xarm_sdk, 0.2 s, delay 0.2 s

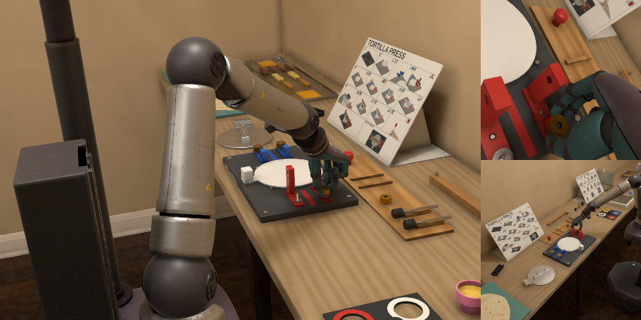R 466 401 49, -1 0 -100, 81 58 -1, 21, tips 14 28 124, 24 64 125, 6 64 125, -10 41 65, -22 39 59. Base. Camera -12 -822 682, 20 90 -39, 97 -25 -7
arm.set_servo_cartesian([465.9, 400.9, 49.4, -179.5, -0.2, 125.5])
arm.set_gripper_position(183)
arm.move_thumb(14.4, 28.4, 124.3)
arm.move_index(23.6, 64.0, 125.0)
arm.move_middle(6.2, 64.0, 124.9)
arm.move_ring(-9.7, 40.5, 65.3)
arm.move_little(-21.6, 39.2, 59.0)
base.move(0.0, 0.0, 0.0)

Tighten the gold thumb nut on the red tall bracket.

arm.set_servo_cartesian([465.8, 401.2, 49.2, -179.4, 0.1, 86.6])
arm.set_gripper_position(33)
arm.move_thumb(18.1, 55.0, 113.8)
arm.move_index(21.5, 50.9, 120.4)
arm.move_middle(5.3, 52.6, 119.8)
arm.move_ring(-9.7, 40.5, 61.2)
arm.move_little(-20.5, 40.1, 55.4)
